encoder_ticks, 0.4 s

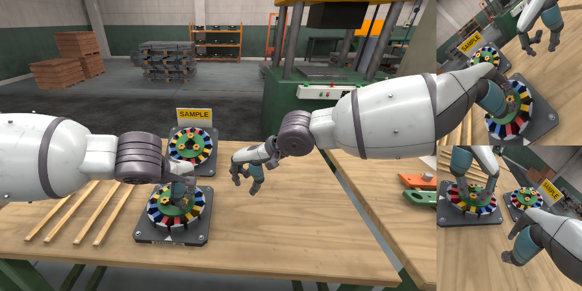R joints 142 39 -125 110 84 -30 24, 719 -46 75, 0 0 -100, 64 76 0, 22, tips 22 29 153, 22 87 155, 9 55 93. L joints 127 55 -105 129 51 -68 75, 645 136 77, 0 0 -100, -99 16 0, 14, tips 27 -37 153, 34 -74 155, 7 -70 153. Torso joints 398. Base. Head 4 32. Camera 238 7 520, 85 6 -53, 7 -100 0
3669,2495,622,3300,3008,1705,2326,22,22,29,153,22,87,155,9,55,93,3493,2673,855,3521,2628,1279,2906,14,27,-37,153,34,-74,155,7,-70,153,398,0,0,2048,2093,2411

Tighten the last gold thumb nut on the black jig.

3669,2496,622,3300,3008,1705,2326,21,22,28,153,22,86,155,9,55,93,3495,2673,855,3520,2631,1283,2898,14,28,-37,153,34,-75,155,7,-70,153,398,0,0,2048,2092,2412
